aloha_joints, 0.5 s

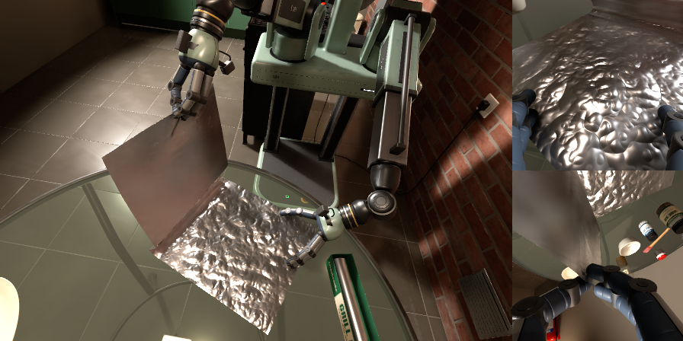R joints 20 110 40 0 -70 -69, 604 -372 326, 61 -22 -77, 57 79 23, 0, tips 0 -15 144, 12 -4 145, -12 3 145. L joints -7 70 190 63 -61 -11, 670 -101 16, 22 -82 -54, -97 -22 -6, 126, tips 0 75 145, 12 -74 147, -12 -74 146. Torso joints 568. Camera 975 -194 625, -65 -3 -76, -14 99 8
[-0.126, 1.219, 0.190, 1.103, -1.068, -0.189, 1.00, 0.000, 0.075, 0.145, 0.012, -0.074, 0.147, -0.012, -0.074, 0.146, 0.350, 1.915, 0.040, 0.003, -1.216, -1.210, 0.00, 0.000, -0.015, 0.144, 0.012, -0.004, 0.145, -0.012, 0.003, 0.145, 0.568]

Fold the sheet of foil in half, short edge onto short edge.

[-0.129, 1.214, 0.190, 1.098, -1.058, -0.198, 1.00, 0.000, 0.073, 0.146, 0.012, -0.074, 0.147, -0.012, -0.071, 0.147, 0.305, 1.898, 0.034, -0.028, -1.201, -1.164, 0.00, 0.000, -0.014, 0.144, 0.012, -0.004, 0.145, -0.012, 0.003, 0.145, 0.568]
